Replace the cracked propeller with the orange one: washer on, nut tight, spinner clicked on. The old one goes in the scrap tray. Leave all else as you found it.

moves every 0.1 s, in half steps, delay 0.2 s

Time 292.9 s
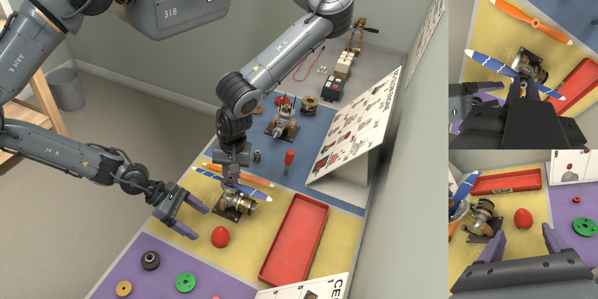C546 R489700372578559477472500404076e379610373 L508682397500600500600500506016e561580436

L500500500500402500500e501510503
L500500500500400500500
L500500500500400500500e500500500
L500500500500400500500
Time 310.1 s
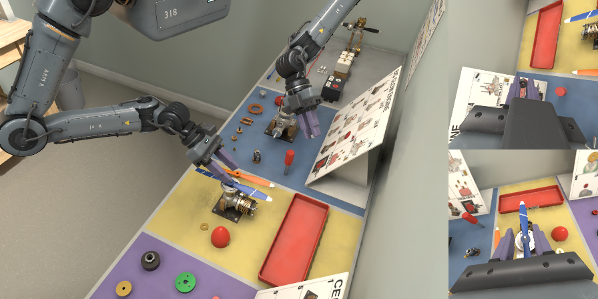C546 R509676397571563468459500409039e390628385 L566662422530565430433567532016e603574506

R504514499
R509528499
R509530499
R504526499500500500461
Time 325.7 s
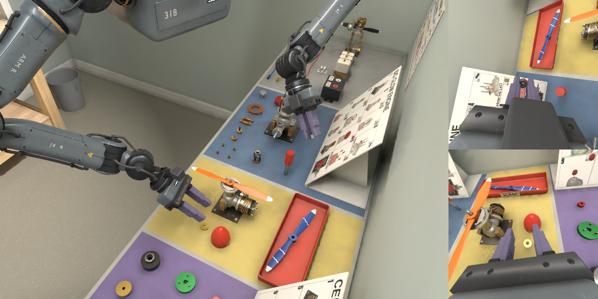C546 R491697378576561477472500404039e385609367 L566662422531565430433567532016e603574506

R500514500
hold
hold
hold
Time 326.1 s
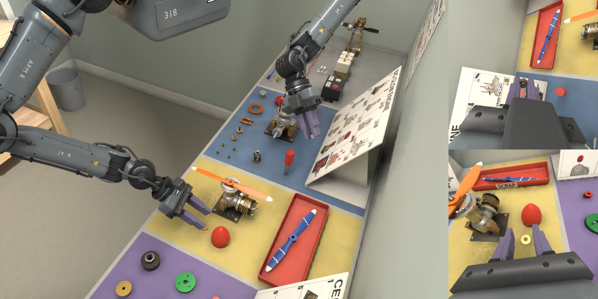C546 R491703378576561477471500404039e386611368 L566662422530565430433567532016e603574506

R503512499
R506526496
R507530498
R504526499500500500461
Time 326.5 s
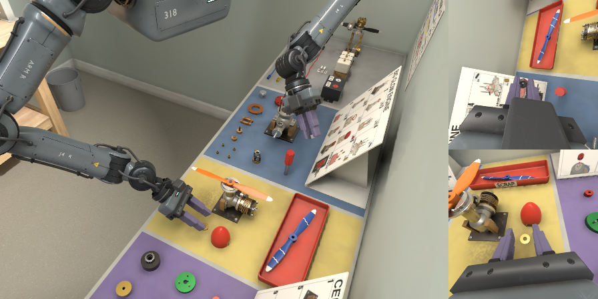C546 R492706377576561477471500404039e387613369 L566662422531565430433567532016e603574506

R500514500
R500504500
hold
hold
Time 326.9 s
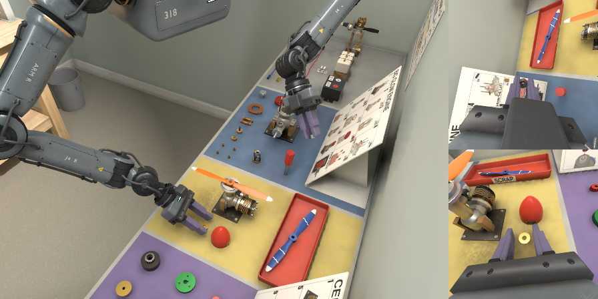C546 R492709377576561477471500404033e389615370 L566662422530565430433567532016e603574506

hold
hold
hold
R500480500
R500460500
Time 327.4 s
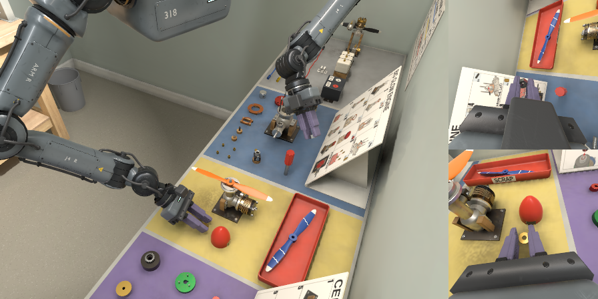C546 R492709377576561477471500404023e389615370 L566662422531565430433567532016e603574506

R499442497
R500428500
R502414501
R505410504
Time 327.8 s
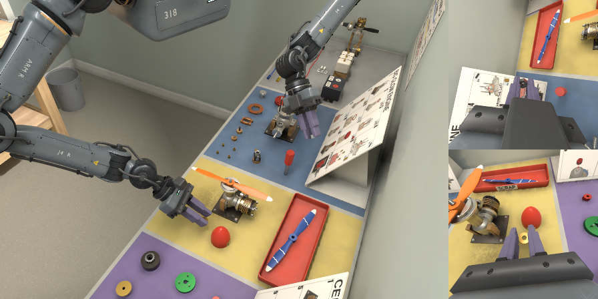C546 R492697377576561477471500404023e385608367 L566662422530565430433567532016e603574506

R517414518
R531424534
R546448551e525526500
R555474561
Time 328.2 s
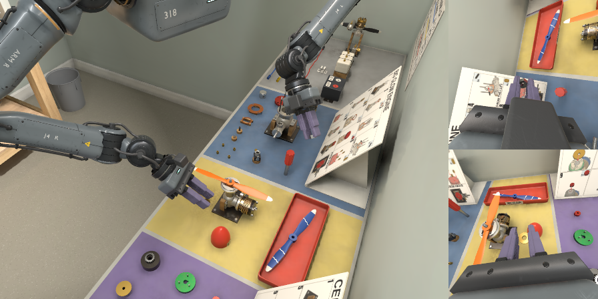C546 R495678381576561477471500404023e382602365 L566662422531565430433567532016e603574506

R555494561
R548504552
R534510537
R521514524
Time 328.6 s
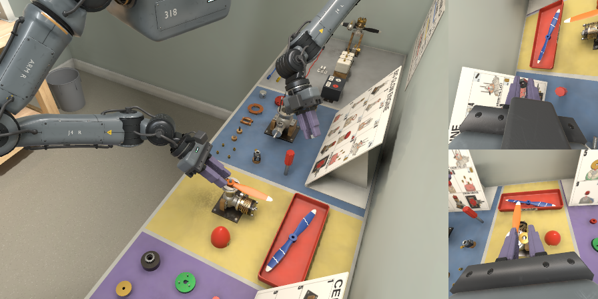C546 R507675394576561477471500404023e391615368 L566662422531565430433567532016e603574506

R509510511
hold
hold
hold
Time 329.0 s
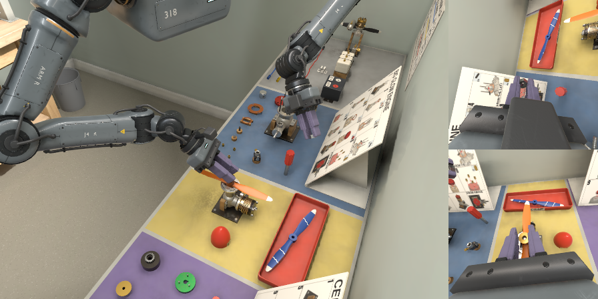C546 R510677397576561477471500404023e394619370 L566662422530565430433567532016e603574506

hold
R500502500
R502504501
R502506501
R500508500
R500510500
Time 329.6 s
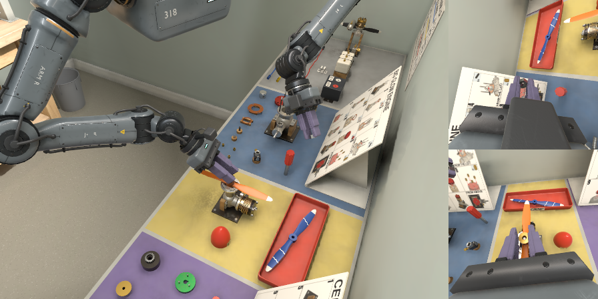C546 R510678397576561477471500404023e394619370 L566662422531565430433567532016e603574506

R500510500
R500510500
R500512500
R500510500
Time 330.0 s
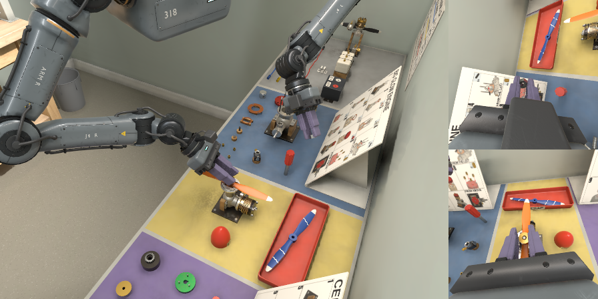C546 R510680397576561477471500404023e394620371 L566662422531565430433567532016e603574506

hold
R500502500501502503500
hold
hold
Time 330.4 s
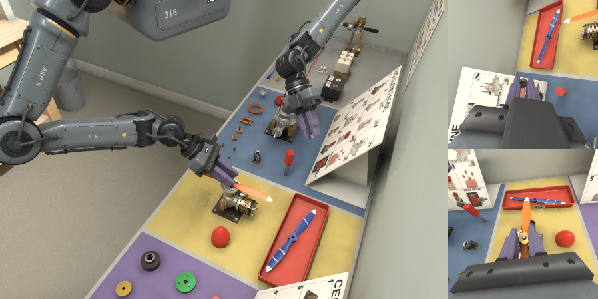C546 R510681397576561477471500404023e394620371 L566662422531565430433567532016e603574506

hold
R500502500500498500516
hold
hold
hold
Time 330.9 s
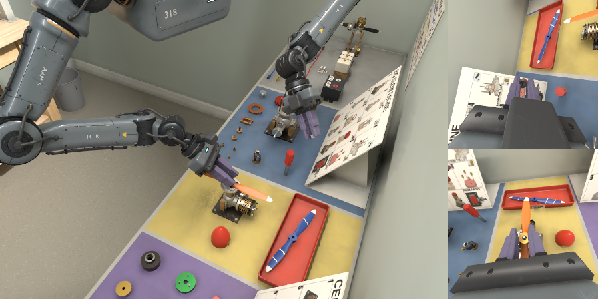C546 R510681397576561478471500404023e394620371 L566662422530565430433567532016e603574506

hold
hold
R500488500
R500470500
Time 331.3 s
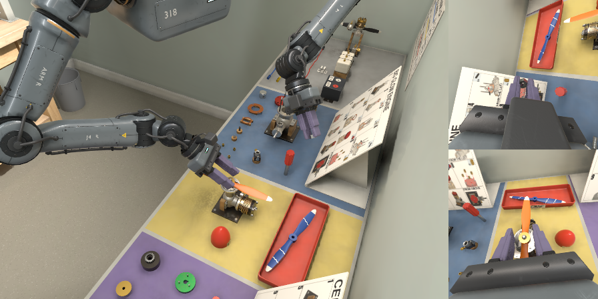C546 R510682397575562478471500404039e394620371 L566662422531565430433567532016e603574506

R492458491500500500537
R479454476
R462466456498500499500
R447484438499500497500
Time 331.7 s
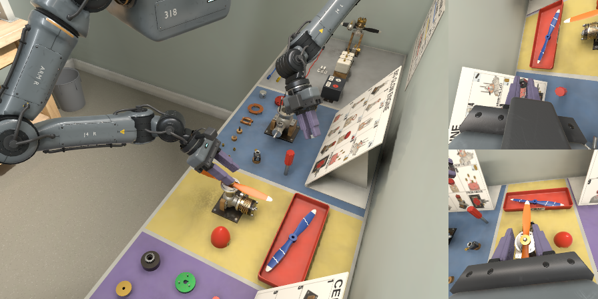C546 R509675396575562478471500404039e391615368 L566662422530565430433567532016e603574506

R439496431
R438500428
R444514435501500498500 L489502494504498501500e499506497
R457540447 L470506488510494508500e498510493
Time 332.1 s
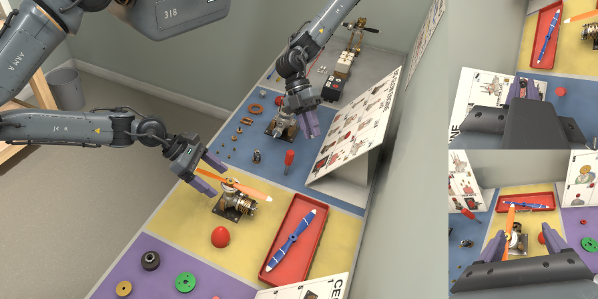C546 R497671382576561477471500404076e380597364 L566662422530565430433567532016e603574506

R470552469498500499500 L461508485513492511500e498514482
R489548488 L467508487514494509500
R499544497 L470508488512494508500
R500542500501500498500 L470508490512494508500
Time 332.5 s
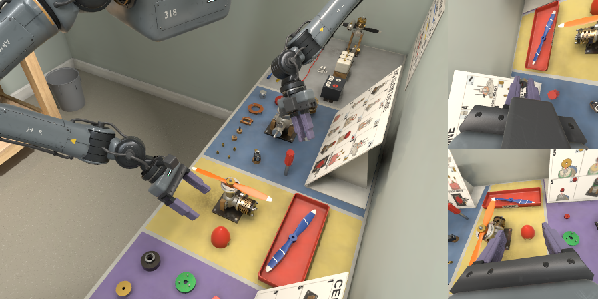C546 R489680372577560477471500404076e378595364 L559663419530571436428561534016e603578503

R500540500 L470508490513494506500
R500540500e516524501 L468508487515492507500e472560433
R500538500e516522501 L465508484516490510500e468544409
R501536498 L461508483516490510500e465524397
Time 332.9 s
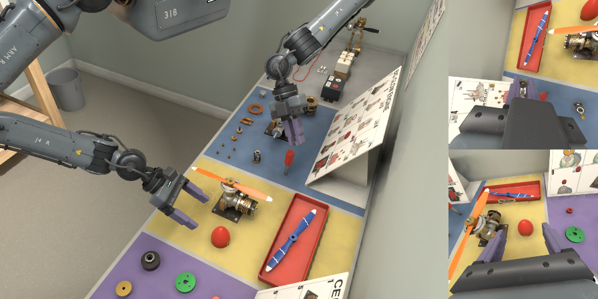C546 R489689372577559477472500404076e381601365 L552664416528578443423553535016e598590494

R497538501 L452512480518490510500e463500386
R499536502 L439514473523488514500e454476375
R501526498 L428514469528484518500e446460374
R500512500 L424512470530484518500e443454388
